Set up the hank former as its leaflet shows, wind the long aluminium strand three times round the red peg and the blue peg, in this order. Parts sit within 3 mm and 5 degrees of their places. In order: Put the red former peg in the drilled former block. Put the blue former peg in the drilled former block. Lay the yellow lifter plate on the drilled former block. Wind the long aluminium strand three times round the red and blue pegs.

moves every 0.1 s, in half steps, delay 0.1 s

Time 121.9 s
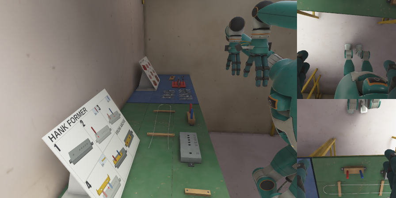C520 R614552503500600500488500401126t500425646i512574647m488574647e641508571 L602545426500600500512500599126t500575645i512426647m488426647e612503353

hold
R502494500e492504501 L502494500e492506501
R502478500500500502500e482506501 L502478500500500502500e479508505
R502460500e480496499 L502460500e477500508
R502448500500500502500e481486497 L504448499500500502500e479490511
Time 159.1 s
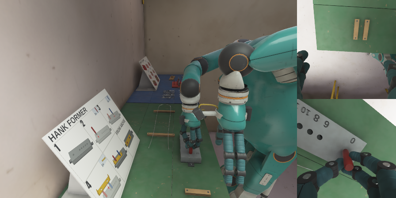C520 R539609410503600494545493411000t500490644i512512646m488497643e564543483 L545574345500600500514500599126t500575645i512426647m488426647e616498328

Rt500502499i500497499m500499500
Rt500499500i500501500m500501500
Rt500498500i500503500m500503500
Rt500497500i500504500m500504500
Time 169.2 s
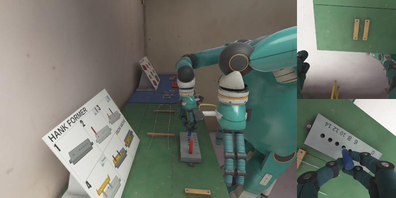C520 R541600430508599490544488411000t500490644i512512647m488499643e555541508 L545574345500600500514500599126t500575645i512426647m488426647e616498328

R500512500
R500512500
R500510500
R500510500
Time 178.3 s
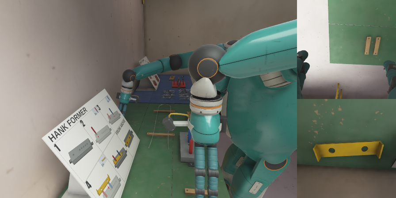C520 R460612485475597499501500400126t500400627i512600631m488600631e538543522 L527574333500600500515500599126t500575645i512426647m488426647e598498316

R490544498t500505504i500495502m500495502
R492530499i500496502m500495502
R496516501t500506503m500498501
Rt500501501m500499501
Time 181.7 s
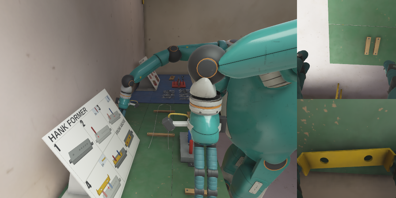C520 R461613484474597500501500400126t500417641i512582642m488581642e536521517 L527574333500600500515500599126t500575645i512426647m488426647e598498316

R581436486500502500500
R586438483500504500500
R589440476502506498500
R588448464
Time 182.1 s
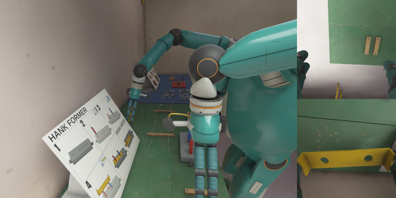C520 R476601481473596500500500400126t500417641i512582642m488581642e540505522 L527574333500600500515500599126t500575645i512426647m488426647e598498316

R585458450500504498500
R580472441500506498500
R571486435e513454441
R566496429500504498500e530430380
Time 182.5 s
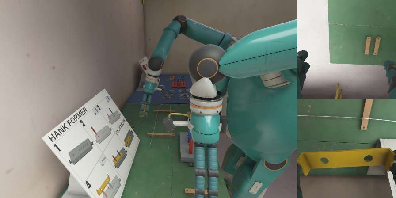C520 R495592471474597501496500400126t500417641i512582642m488581642e545490519 L527574333500600500515500599126t500575645i512426647m488426647e598498316

R565498425e554422334
R567496421500506502500e568440336
R571500420500506500500e567468358
R571504420500506498500e565484381
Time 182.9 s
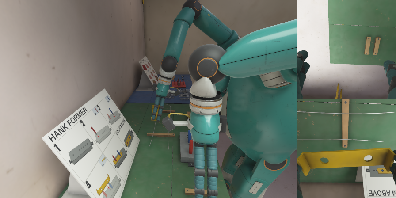C520 R510591454474596502492500400126t500417641i512582642m488581642e555475488 L527574333500600500515500599126t500575645i512426647m488426647e598498316

R569502419500504500500e564494399
R569500421500504500500e564498415 Le500498500
R565498423500504500500e560502428
R562506430500504498500e553510437
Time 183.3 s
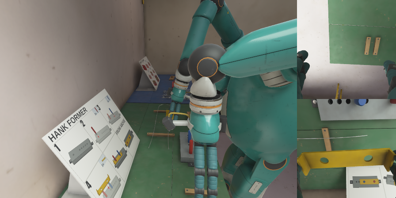C520 R525591437473596503488500401126t500417641i512582642m488581642e571473464 L527573333500600500515500599126t500575645i512426647m488426647e598497315

R547498440e551506450
R541500451500502500500
R531500465
R521498477
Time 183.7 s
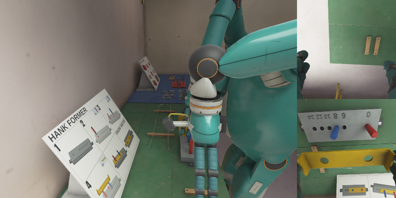C520 R537592423474596504486500401126t500417641i512582642m488581642e582475452 L527574333500600500515500599126t500575645i512426647m488426647e598498316

R510500488
hold
R500498500500500498500
hold
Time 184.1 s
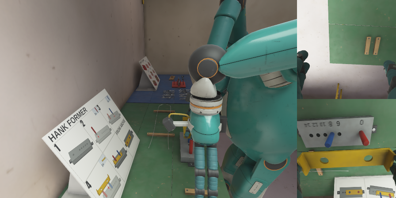C520 R539592420474596504486500401126t500417641i512582642m488581642e584475450 L527574333500600500515500599126t500575645i512426647m488426647e598498316

hold
hold
R496500499 B499499500
R493500495 B497497500
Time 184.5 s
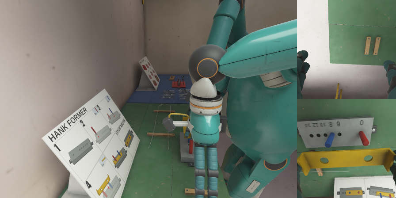C520 R539592420475597504486500401126t500417641i512582642m488581642e583475451 L527574333500600500515500599126t500575645i512426647m488426647e598498316

R489498494 B495496500
R487496492 B493494500
R484498488 B492493500
R480500487 B491492501
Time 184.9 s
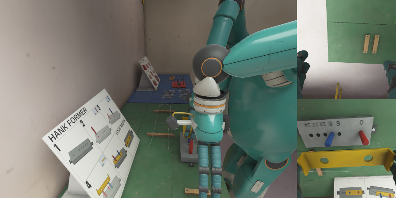C520 R539592420475597504486500401126t500417641i512582642m488581642e584476453 L530574335500600500515500599126t500575645i512426647m488426647e600498317

R478500485 B490491501
R477498483 B489490500
R477498483 B489490500
R476498485 B489490500
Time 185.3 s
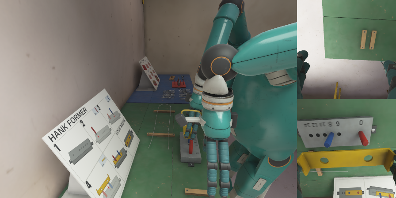C520 R539592420475597504486500401126t500417641i512582642m488581642e585479456 L535574338500600500515500599126t500575645i512426647m488426647e605498320

R473500484 B489490501
R475500484 B490490501
R480498487 B491491500
R482498489 B492493500
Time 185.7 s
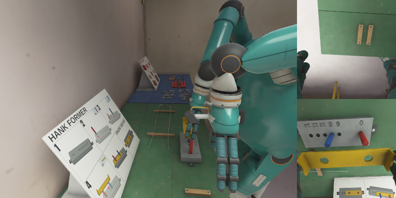C520 R539592420475597504486500401126t500417641i512582642m488581642e587483459 L541574342500600500514500599126t500575645i512426647m488426647e611498324

R486500490 B493494500
R488500490 B495496500
B497497500
R496498499
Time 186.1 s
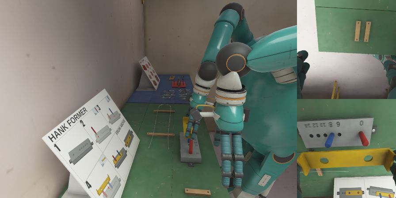C520 R539592420475597504486500401126t500417641i512582642m488581642e589486461 L544574344500600500515500599126t500575645i512426647m488426647e614498326

hold
Ri500490504m500491504
hold
hold
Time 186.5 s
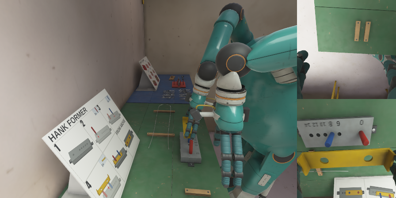C520 R539592420475597504486500401126t500417641i512582641m488581642e589486462 L544574344500600500515500599126t500575645i512426647m488426647e614498326

hold
R510512499
R519524495500502500500
R517526493
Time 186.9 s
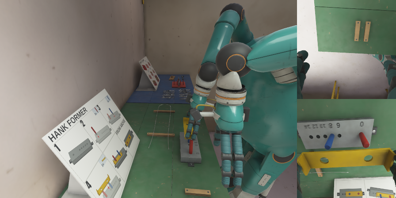C520 R541594420475597504486500401126t500417641i512582641m488581642e589486461 L544574344500600500515500599126t500575645i512426647m488426647e614498326

R510520497
R504512499
hold
hold
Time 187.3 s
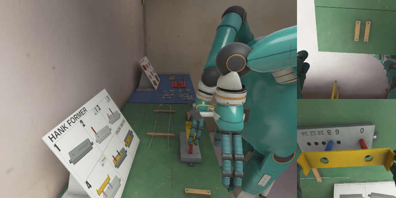C520 R542598419475597504485500401126t500417641i512582641m488581642e590489459 L544574344500600500515500599126t500575645i512426647m488426647e614498326

hold
R500500500
R500504500
R500508500
R498510500
R498510500
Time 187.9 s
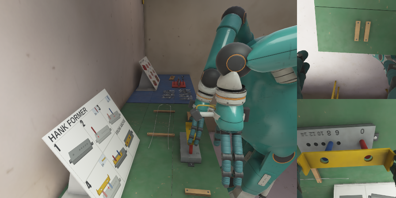C520 R543599419475597504485500401126t500417641i512582641m488581642e590489458 L544574344500600500515500599126t500575645i512426647m488426647e614498326

R500510500
R502510500
R502510500
R500510500
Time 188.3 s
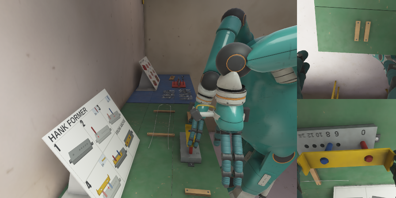C520 R542601419475597504485500401126t500417641i512582641m488581642e590491458 L544574344500600500515500599126t500575645i512426647m488426647e614498326

R500510500
R500510500
R500510500
R500510500
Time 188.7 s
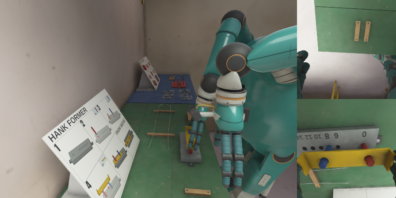C520 R542604419475597504485500401126t500417641i512582641m488581642e589493457 L544574344500600500515500599126t500575645i512426647m488426647e614498326

R500510500
R500510500
R500510500
R500510500
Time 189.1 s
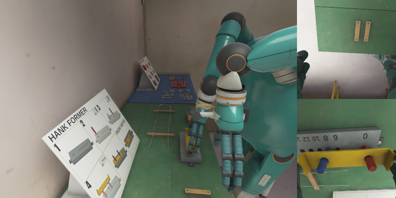C520 R542606419475597504485500401126t500417641i512582641m488581642e589495456 L544574344500600500515500599126t500575645i512426647m488426647e614498326

R500510500
R500510500
R502510500
R502510500
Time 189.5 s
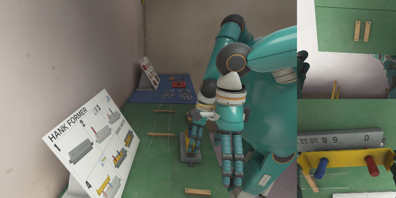C520 R542609419475597504485500401126t500417641i512582641m488581642e589497456 L544574344500600500515500599126t500575645i512426647m488426647e614498326

R500510500
R500510500
R500510500
R500510500
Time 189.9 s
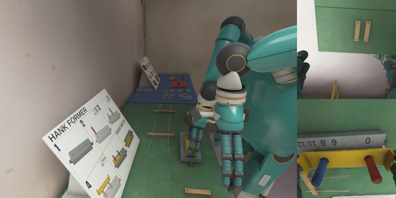C520 R542612419475597504485500401126t500417641i512582641m488581642e589499455 L544574344500600500515500599126t500575645i512426647m488426647e614498326

R500510500
R500510500
R500508500
R500504502
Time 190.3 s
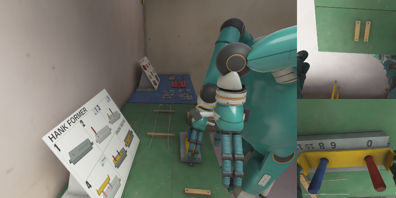C520 R542614419475597504485500401126t500417641i512582641m488581642e588501454 L544574344500600500515500599126t500575645i512426647m488426647e614498326

R500502502e491502505
Re491502505
hold
hold
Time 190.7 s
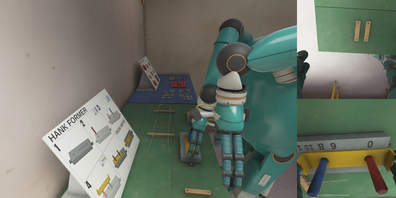C520 R542614419474597504485500401126t500417641i512582641m488582642e587501455 L544574344500600500514500599126t500575645i512426647m488426647e614498326

R500498500
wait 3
Ri500489505
hold
R500500500t500507503i500494503m500495502 Lt500492500i500509500m500509500
Rt500501500i500499500m500500501 Lt500488500i500512500m500512500
Rt500498499i500501499m500502499 Lt500489500i500511500m500511500
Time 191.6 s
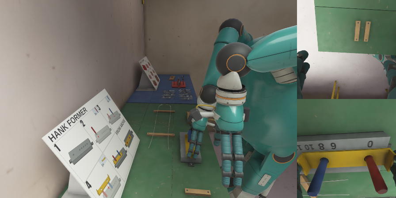C520 R542614419475597504485500401126t500417641i512583641m488582642e587501455 L544574344500600500515500599126t500574646i512428647m488428647e614498327

Rt500497498i500503498m500503498 Lt500491499i500511499m500511499
Rt500496497i500504497m500503497 Lt500493500i500511500m500511500
Rt500492494i500509494m500508494 Lt500494500i500511500m500511500
Rt500490492i500510494m500510493 Lt500494500i500512500m500512500
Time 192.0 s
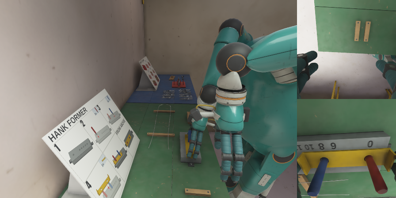C520 R542614419475597504485500401126t500414639i512585639m488584640e587501455 L544574344500600500514500599099t500560646i512443647m488443647e614498327

Rm500509494 Lt500493500i500512500m500512500
Lt500492500i500512500m500512500
Lt500492500i500512500m500512500
Lt500491500i500512500m500512500
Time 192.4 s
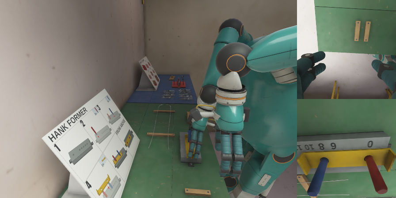C520 R542614419475597504485500401126t500405631i512595634m488594634e587501455 L544574344500600500515500599078t500552646i512457647m488457647e614498327

Lt500491500i500512500m500512500
Lt500491500i500512500m500512500
Lt500490500i500512500m500512500
Lt500488500i500505500m500505500
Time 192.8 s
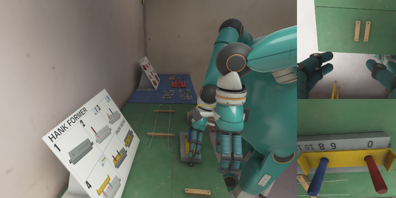C520 R542614419475597504485500401126t500404631i512595634m488595633e587501455 L544574344500600500515500599054t500542646i512471647m488471647e614498327

Lt500488500i500505500m500505500
Lt500488500
Lt500497499i500504499m500504499
Lt500490496i500510497m500510497
